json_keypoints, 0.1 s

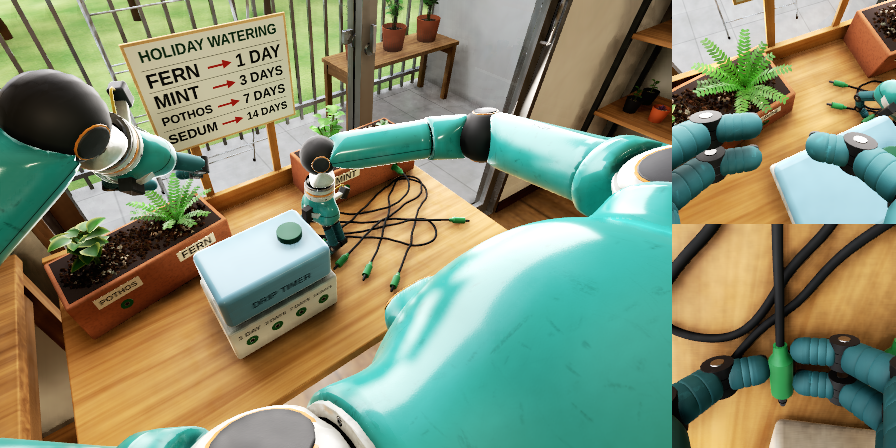R 504 -48 0, -3 7 -100, -96 -27 1, 12, tips 0 -17 130, 12 12 130, -12 13 130. L 496 191 305, 61 -29 -74, -43 -90 0, 26, tips 0 22 129, 12 -21 130, -12 -21 130. Base. Camera 6 221 616, 61 -38 -70, -55 -83 -2
{"right": {"points": [507.9, -56.0, 119.4, 519.6, -43.6, -0.4, 489.0, -52.1, -0.1], "thumb": [0.0, -16.7, 129.6], "index": [11.5, 11.9, 130.3], "middle": [-11.5, 12.5, 130.4]}, "left": {"points": [423.0, 226.2, 393.3, 486.2, 170.7, 304.6, 505.9, 212.2, 304.6], "thumb": [0.0, 22.0, 129.2], "index": [11.5, -21.0, 130.2], "middle": [-11.5, -21.0, 130.2]}, "base": [0.0, 0.0, 0.000]}

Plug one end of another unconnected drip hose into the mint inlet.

{"right": {"points": [507.6, -56.2, 117.9, 517.9, -44.2, -2.0, 489.2, -52.1, -1.5], "thumb": [0.0, -17.7, 129.6], "index": [11.5, 11.9, 131.3], "middle": [-11.5, 12.5, 131.3]}, "left": {"points": [423.1, 226.1, 393.5, 486.4, 170.8, 304.9, 505.9, 212.0, 304.8], "thumb": [0.0, 22.4, 129.0], "index": [11.5, -21.2, 130.2], "middle": [-11.5, -21.2, 130.2]}, "base": [-0.2, 0.0, 0.000]}
